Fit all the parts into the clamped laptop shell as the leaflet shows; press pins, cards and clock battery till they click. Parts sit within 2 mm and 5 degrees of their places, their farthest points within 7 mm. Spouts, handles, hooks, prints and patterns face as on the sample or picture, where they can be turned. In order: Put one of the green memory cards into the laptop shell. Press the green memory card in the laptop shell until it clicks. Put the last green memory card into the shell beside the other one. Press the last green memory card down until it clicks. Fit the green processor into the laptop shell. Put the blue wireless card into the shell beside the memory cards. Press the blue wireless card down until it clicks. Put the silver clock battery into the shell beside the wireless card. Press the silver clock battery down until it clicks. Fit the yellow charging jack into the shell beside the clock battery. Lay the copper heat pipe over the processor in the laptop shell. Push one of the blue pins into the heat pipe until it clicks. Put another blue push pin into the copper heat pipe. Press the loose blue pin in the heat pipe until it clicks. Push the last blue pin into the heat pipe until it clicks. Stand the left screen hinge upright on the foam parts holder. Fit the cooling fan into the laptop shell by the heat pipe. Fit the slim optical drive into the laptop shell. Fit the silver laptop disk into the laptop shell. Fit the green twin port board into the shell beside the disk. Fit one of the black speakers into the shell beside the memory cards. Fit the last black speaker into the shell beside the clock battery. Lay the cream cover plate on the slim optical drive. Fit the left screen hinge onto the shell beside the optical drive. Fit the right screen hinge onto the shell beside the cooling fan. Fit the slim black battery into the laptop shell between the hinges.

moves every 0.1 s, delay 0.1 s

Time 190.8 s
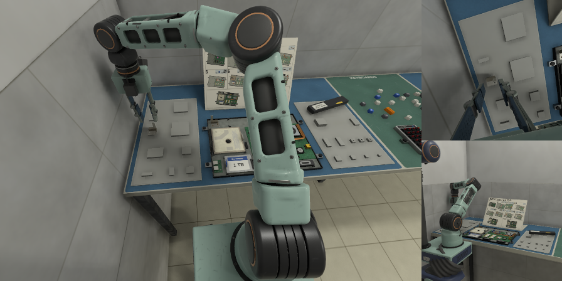C552 R441620367500600498600500509038e522541335 E494552

hold
hold
hold
R499506500
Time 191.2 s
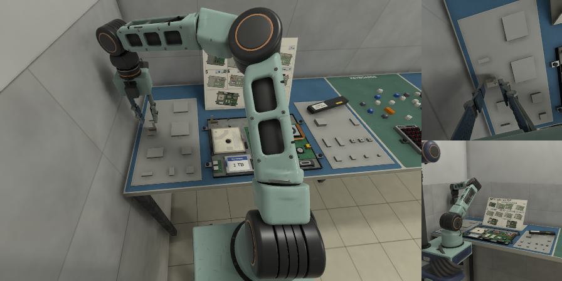C552 R441621367500600498600500509038e522541335 E494552

R499512500500499500500
R499518500
R500519500e502508505
R501517500e503508505
